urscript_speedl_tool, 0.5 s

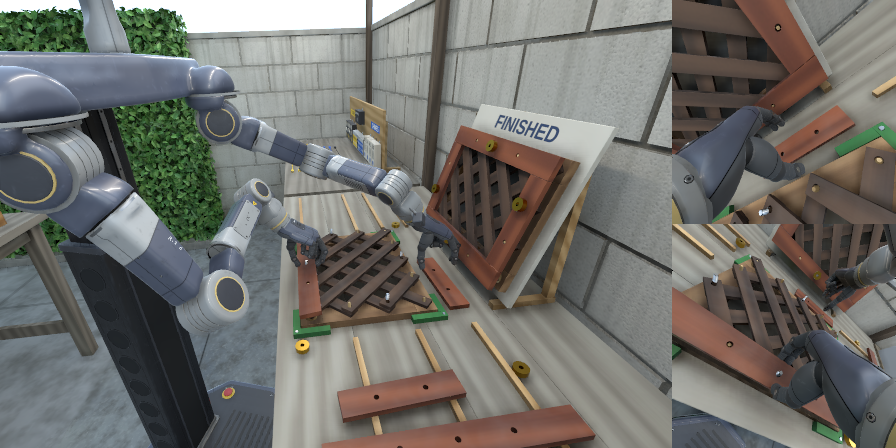R -99 475 761, 1 100 0, 99 -1 13, 38, tips 14 21 124, 24 74 125, 7 74 125, -10 43 56, -22 42 51. L 240 467 726, 0 100 0, -99 0 -13, 72, tips 22 -12 126, 21 -100 125, 4 -100 125, -10 -40 66, -21 -39 60. Base. Camera 536, -2 43 90, 100 4 0

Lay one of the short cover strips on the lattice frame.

speedl(in_tool([0.000, 0.000, 0.000, 0.00, 0.00, 0.00]), a=5) # right
rq_move(194) # right
set_thumb([0.000, 0.000, 0.000]) # right
set_index([0.000, 0.000, 0.000]) # right
set_middle([0.000, 0.000, 0.000]) # right
set_ring([0.000, 0.000, 0.000]) # right
set_little([0.000, 0.000, 0.000]) # right
speedl(in_tool([-0.001, -0.002, 0.063, -0.01, 0.00, -0.01]), a=5) # left
rq_move(90) # left
set_thumb([0.001, -0.013, -0.003]) # left
set_index([0.000, 0.000, 0.000]) # left
set_middle([0.000, 0.000, 0.000]) # left
set_ring([0.000, 0.000, 0.000]) # left
set_little([0.000, 0.000, 0.000]) # left
set_base([0.000, 0.000, 0.000])
